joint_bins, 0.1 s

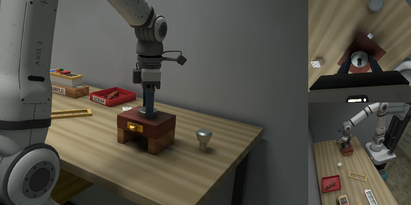R joints -1 6 117 0 57 -131, 471 6 105, -1 0 -100, -75 -67 0, 54. Torso joints 386. Camera -210 -453 393, 80 51 -31, 55 -83 4

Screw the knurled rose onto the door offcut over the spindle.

128 128 129 129 127 168 106 128
